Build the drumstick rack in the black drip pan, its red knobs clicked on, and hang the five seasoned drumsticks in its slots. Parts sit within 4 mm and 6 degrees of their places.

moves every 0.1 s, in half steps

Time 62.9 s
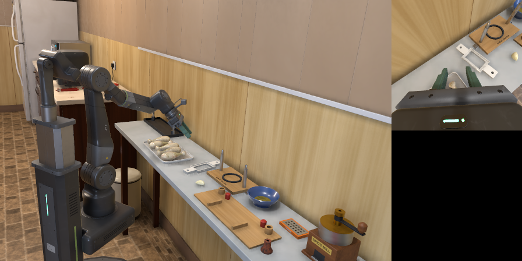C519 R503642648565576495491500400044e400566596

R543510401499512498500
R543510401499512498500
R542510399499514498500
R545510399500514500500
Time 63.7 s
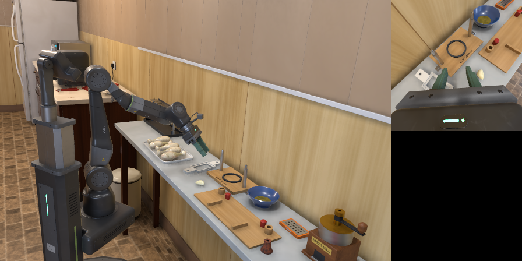C519 R522647603563575482471501404044e404566597

R546510401498514501500
R543510401498514501500
R543510401499514498500
R543510401499514498500
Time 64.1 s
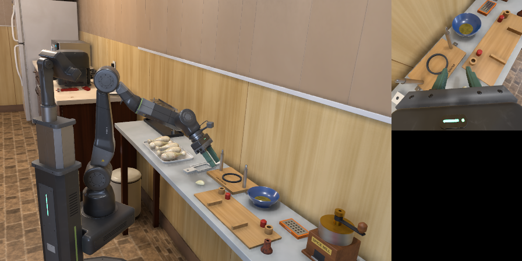C519 R532650580561576475462500408044e414567598

R546510401499514498500
R545510399499514498500
R543508401500514500500
R544508402500514500500
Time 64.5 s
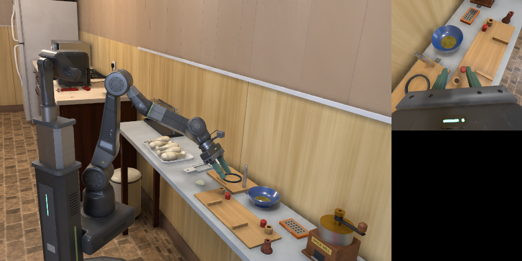C519 R542652558558576469452501412044e427569595

R544510402497514500500
R543510401497514500500
R543508401499514498500
R542510402500514500500
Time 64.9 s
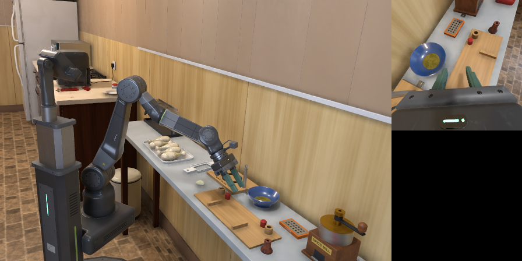C519 R552655535554575463443500418044e441574588

R541510405500512500500
R542514409499512498500
R539520419499510498500
R533526443499506498500
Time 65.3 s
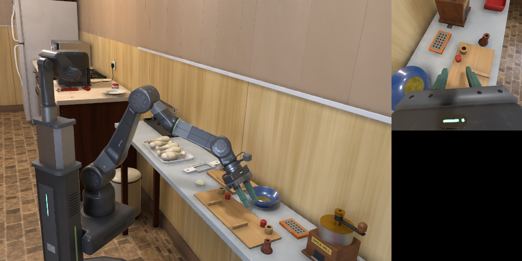C519 R561659515551576459436501423044e455582579

R523526468
R513514488
R503504498
hold
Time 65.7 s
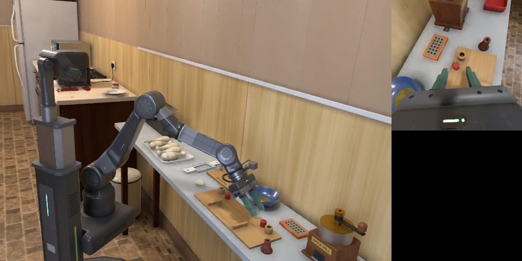C519 R565663510551575458435501424044e459586576

hold
hold
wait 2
R496498505
hold
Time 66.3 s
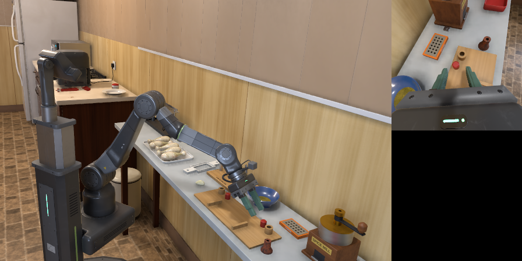C519 R564663511551575458435501424044e459586577

hold
hold
R506510495500500500496
R517522490
R524530485
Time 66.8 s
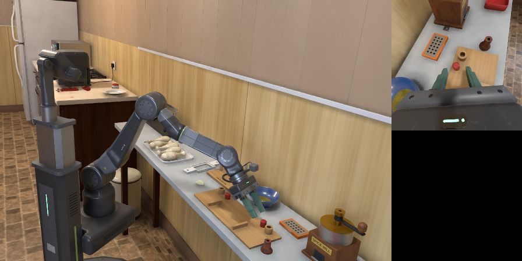C519 R566665510551575458435501424040e462587576

R522532483
R519528486
R516520491
R509510496
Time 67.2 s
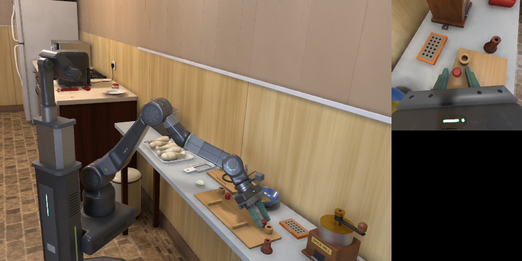C519 R571672506551575458435501424040e467592573

hold
hold
R497498502500500500460
hold
hold
